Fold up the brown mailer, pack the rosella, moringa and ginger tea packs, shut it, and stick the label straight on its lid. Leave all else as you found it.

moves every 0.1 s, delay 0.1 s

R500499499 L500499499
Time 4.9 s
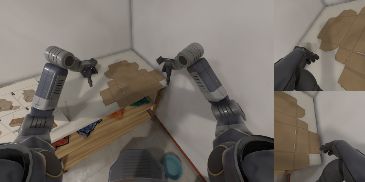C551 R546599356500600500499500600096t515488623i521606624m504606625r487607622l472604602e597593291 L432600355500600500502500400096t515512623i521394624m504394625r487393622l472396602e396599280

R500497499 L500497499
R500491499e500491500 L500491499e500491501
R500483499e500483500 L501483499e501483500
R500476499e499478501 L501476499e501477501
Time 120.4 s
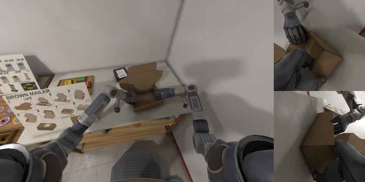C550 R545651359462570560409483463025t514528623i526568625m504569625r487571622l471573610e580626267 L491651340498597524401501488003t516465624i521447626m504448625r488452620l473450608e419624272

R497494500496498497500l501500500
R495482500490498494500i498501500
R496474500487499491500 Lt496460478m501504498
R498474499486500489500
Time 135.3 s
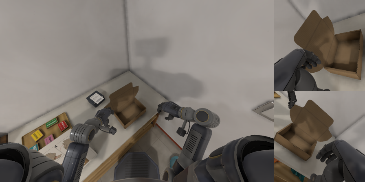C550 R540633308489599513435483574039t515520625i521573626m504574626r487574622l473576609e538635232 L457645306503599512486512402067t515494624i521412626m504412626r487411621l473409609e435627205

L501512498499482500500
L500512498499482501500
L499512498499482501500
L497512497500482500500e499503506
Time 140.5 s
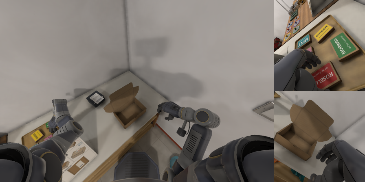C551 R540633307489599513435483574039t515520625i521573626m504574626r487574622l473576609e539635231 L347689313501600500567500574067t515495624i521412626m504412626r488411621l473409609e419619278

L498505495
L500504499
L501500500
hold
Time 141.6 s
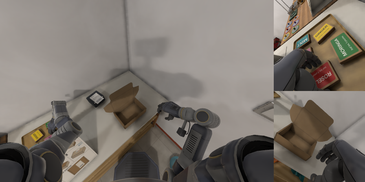C551 R540633307489599513435483574039t515520625i521573626m504574626r487574622l473576609e539635231 L345692311500600500567500574068t515495624i521412626m504412625r488411621l473409609e418619278

Lt500497500m500502500r500502500l500502500
Lt500494500i500504500m500505500r500505500l500506501
Lt500494500r500505500l500506500
Lt500495500i500504500m500505500r500505500l500505500
Lt500496500i500504500m500505500r500505500l500504500
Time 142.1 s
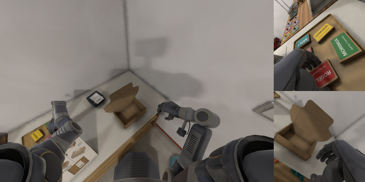C551 R540633307489599513435483574039t515520625i521573626m504574626r487574622l473576609e538635231 L345692311500600500567500574058t515489624i521416626m504416626r488416621l473416609e418619278

Lt500496500i500504500m500505500r500505500l500505500
Lt500501500i500504500m500500499r500505500l500505500
Lt500496500i500501500m500500499l500502500
Lt500490500i500502500m500501500r500501500
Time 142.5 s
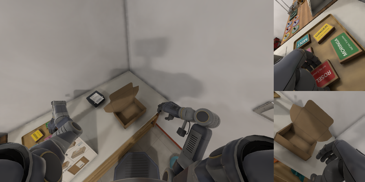C551 R540633307489599513435483574039t515520625i521573626m504574626r487574622l473576609e538635231 L345692311500600500567500574056t515490624i521419626m504419625r488421621l473422609e418619278

Lt500486499i500503500m500503500
hold
Li500506499m500505499l500501500
hold
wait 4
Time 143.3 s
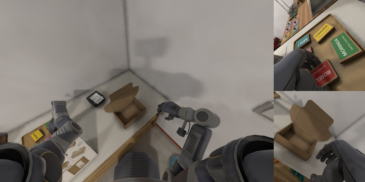C551 R540633307489599513435483574039t515520625i521573626m504574626r487574622l473576609e538635231 L345692311500600500567500574053t516487625i521418625m504419625r487420622l473422609e418619278

L501488499
L501472499
L502461500
L504456501
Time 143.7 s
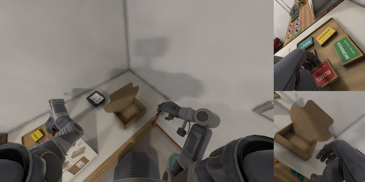C551 R540633307489599513435483574039t515520625i521573626m504574626r487574622l473576609e539635231 L345686311500600500567500574053t515487625i521418625m504419625r487420622l473422609e420620277

L513458506500501500500
L525464513501502501500
L536474519501503501500
L543484523501504501500
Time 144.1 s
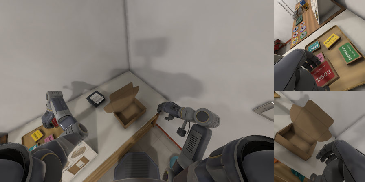C550 R540633307489599513435483574039t515520625i521573626m504574626r487574622l473576609e539635231 L351668314500600501568500573053t515487625i521418625m504419625r487420622l473422609e425623277

L546489525501504502500
L547490525501504501500
L548491521502505501500
L551492514502506501500
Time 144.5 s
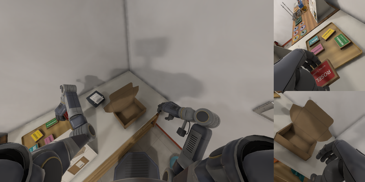C551 R540633307489599513435483574039t515520625i521573626m504574626r487574622l473576609e538635231 L370663325497600502572500569053t515487625i521418625m504419625r487420622l473422609e433625277

L552493501501507501500
L551495488500509501500
L547497477500510500500
L544498470500510500500
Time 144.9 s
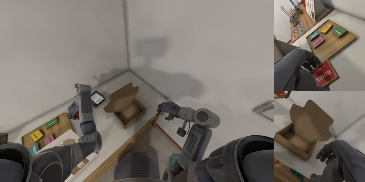C551 R540633307489599513435483574039t515520625i521573626m504574626r487574622l473576609e538635231 L395660325495600505581501559053t515487624i521418625m504419625r487420622l473422609e442630269

L538499469499509500500t499489499
L531500473499508500500
L528501477500507499500
L524501482500506499500e509503478
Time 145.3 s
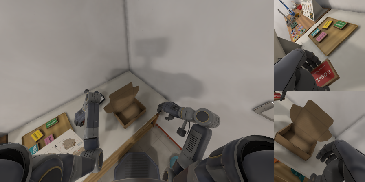C550 R540633308489599513435483574039t515520625i521573626m504574626r487574622l473576609e538635232 L411659313496600505588501547053t515487625i521419625m504419625r487420622l473422609e447636252

L518500488499504500500e511501486
L514499491499504500500e509500490
L513500491500504500500e507501490
L513500492500503500500e507501490
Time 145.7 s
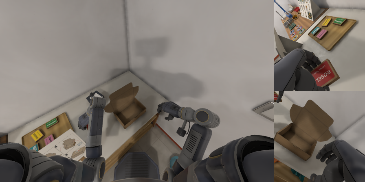C550 R540633308489599513435483574039t515520625i521573626m504574626r487574622l473576609e538635231 L418660308496600505591501541053t515487625i521419625m504419625r487420622l473422609e450637244

L513499492499503500500e507500491
L514499492499504500500e507499490
L516500493500505500500e507499489
L518500494500505500500e507499490
